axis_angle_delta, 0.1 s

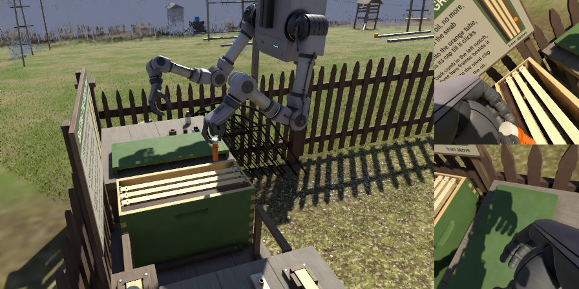R 534 -177 211, -51 55 -66, 81 7 -58, 35, tips 15 22 124, 23 72 125, 5 72 126, -13 72 121, -33 72 109. L 457 292 257, 0 3 -100, -100 3 0, 16, tips 15 -31 124, 22 -60 124, 5 -63 125, -12 -43 56, -28 -40 51. Base. Camera 823 1268 783, -32 -83 -47, -93 36 -1

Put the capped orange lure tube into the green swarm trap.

right position: 0.0 0.1 0.0; gripper: 3.5; thumb: 0.0 0.1 0.0; index: 0.0 0.0 0.1; middle: 0.0 0.0 0.0; ring: 0.0 0.0 0.0; little: 0.0 0.0 0.0
left position: 0.0 0.0 0.0; rotation: -0.63 -0.77 -0.09 0.1; gripper: 0.1; thumb: 0.5 -3.5 -1.7; index: -0.1 1.8 -0.8; middle: 0.0 1.8 -0.9; ring: 0.0 0.1 0.1; little: 0.0 0.1 0.1
base: -0.9 -4.0 -1.2
